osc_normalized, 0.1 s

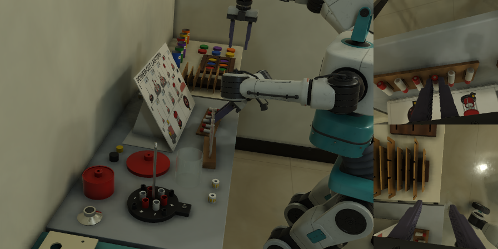R 590 -303 239, 0 0 -100, -96 -27 0, 58. L 520 33 32, 62 17 -77, -27 96 0, 13. Base. Camera -83 1420 819, 41 -78 -48, -87 -50 7

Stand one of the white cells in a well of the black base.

[0.000, 0.000, 0.000, 0.000, 0.000, 0.000, 0.09, -0.003, 0.045, 0.088, -0.003, 0.009, 0.027, 1.00, 0.000, 0.000, 0.000]
